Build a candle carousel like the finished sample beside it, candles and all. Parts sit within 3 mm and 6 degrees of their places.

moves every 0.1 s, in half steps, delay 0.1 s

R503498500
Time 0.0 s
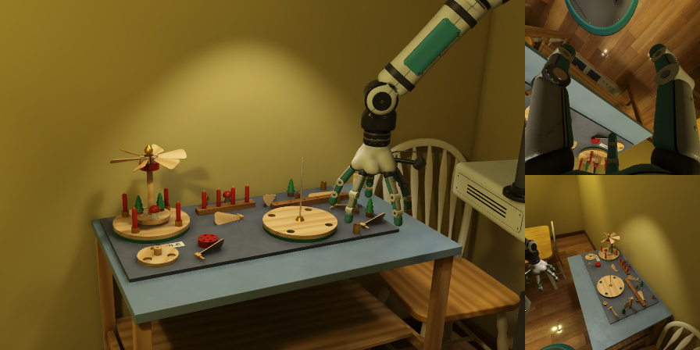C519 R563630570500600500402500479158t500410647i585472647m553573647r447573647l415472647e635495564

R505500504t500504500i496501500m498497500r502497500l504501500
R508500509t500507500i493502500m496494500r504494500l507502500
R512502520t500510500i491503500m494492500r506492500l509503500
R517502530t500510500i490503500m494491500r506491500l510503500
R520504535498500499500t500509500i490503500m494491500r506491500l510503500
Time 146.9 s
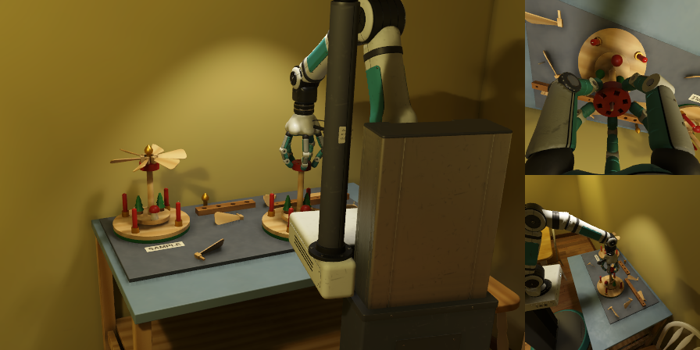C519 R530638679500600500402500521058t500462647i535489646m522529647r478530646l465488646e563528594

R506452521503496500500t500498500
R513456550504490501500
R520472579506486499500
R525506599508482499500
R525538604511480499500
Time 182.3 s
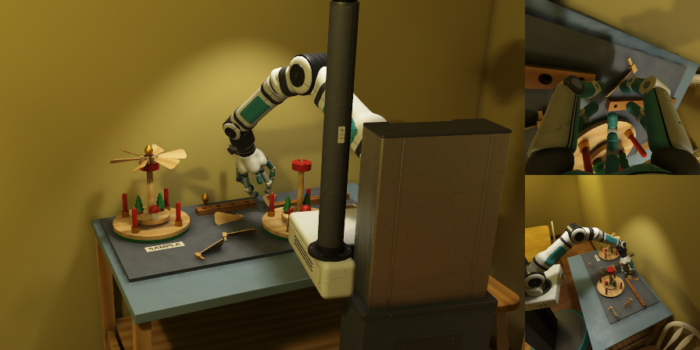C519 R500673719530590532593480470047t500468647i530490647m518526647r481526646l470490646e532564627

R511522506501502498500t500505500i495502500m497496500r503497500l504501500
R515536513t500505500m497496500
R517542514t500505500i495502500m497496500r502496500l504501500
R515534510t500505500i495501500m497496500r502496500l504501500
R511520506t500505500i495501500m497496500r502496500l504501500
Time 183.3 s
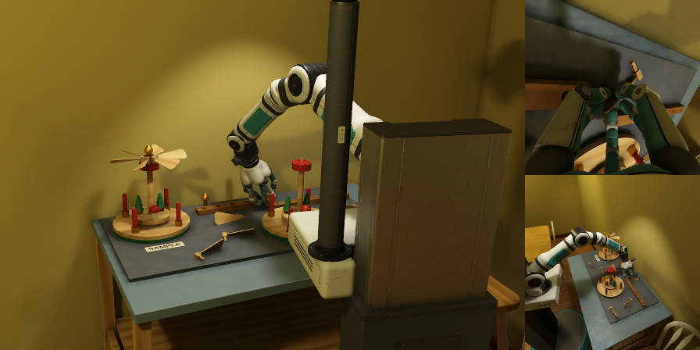C519 R504684723531589532593479469022t500483647i518494647m511515647r488517647l479493646e531571631

Rt500506500i494502500m497495500r503496500l505502500
Rt500506500i494502500m496495500r503496500l505501500
Rt500506500i494502500m496495500r503496500l505501500
Rt500506500i499501499m499499499r502497500l505502500
Rt500506499r500500499l506502499
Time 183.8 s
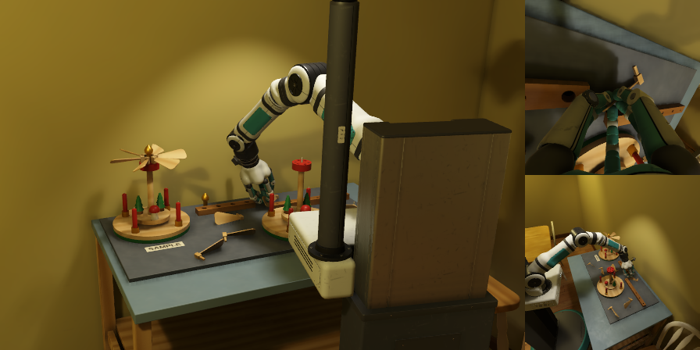C519 R504684723531589532593479469009t500490648i513495649m507510648r491513648l485494647e531571631

Rr500500499l506503499
Rt500504499l507503499
Ri499500499l507502499
R501496498l509503500
R501488498t500504498i496501498m498497498r501497498l510503499
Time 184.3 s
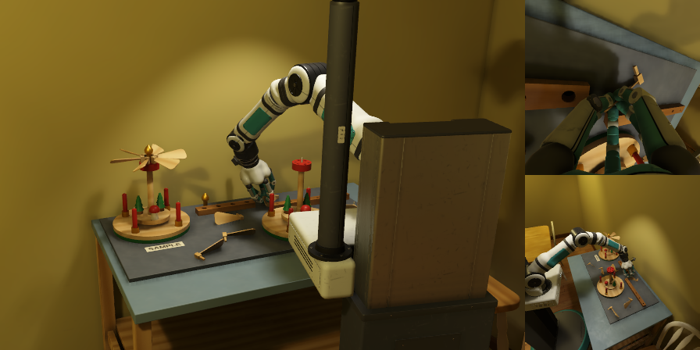C519 R504684723531589532593479469008t500494648i514496647m508512647r491514647l488496649e531571631

R503478500t500506497i493502497m496494497r503495497l509502494
R504464498
R503454497t500505497l507501493
R501460498t500508495i489503494m495491494r505491495l513503491
R501472498t500512493i484505491m492487491r508487492l519505488
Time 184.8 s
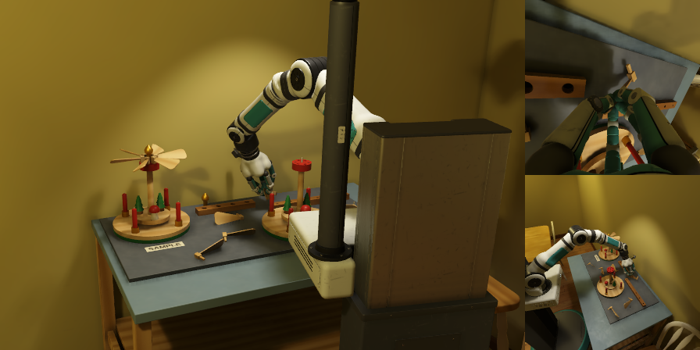C519 R504676723531589532593479469005t500495647i513496647m506510647r492512646l488498648e532567629

Ri484505490
R503494500t500511493
Rm492487491
hold
Rl518504488
Rm493487491
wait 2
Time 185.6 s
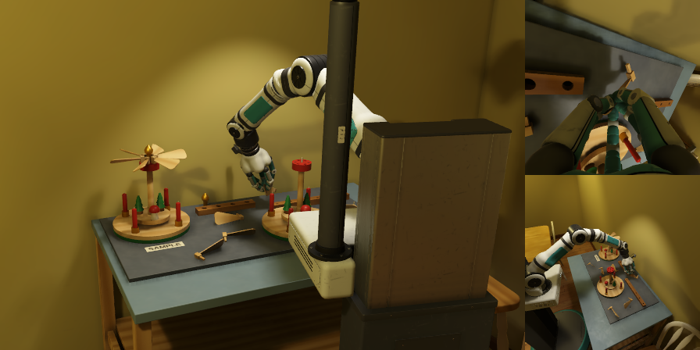C519 R504674723531589532593479469003t500496646i511497646m506510646r493511646l489498648e533565629

R497478495500492503500
R493456489501480506500
R488424483501462508500
R481402479503446513500
R471388476507434514500
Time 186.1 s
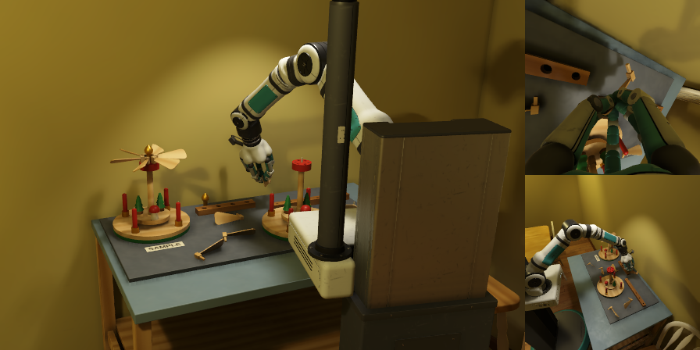C519 R501662721519590538598484489003t500496646i511497646m506510646r493511646l489498648e536557624

R465388476513428513500
R460386482521428509500
R461386488527430505500
R462390492535432498500
R466394498542436496500
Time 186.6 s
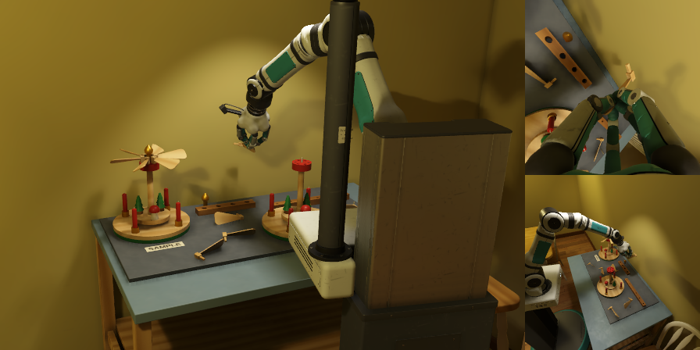C519 R489632716482582555586486549003t500496646i511497646m506510646r493511646l489498648e549537606

R467390499549442491500
R472386500554446488500
R471388494557450485500
R475392490558456483500i485505490m494487491
R475402487555462483500
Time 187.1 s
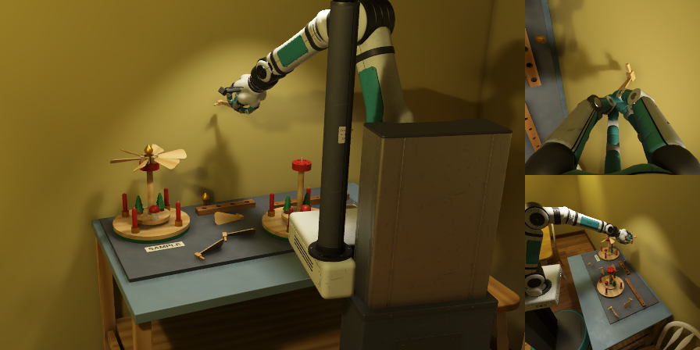C519 R480602717457554572550448569003t500496646i511497646m506510646r493511646l489498648e557529593

R477414484550470484500
R478424482546474486500
R477420481548478486500m494487492
R477416478555480483500r506488493
R476410475559482482500
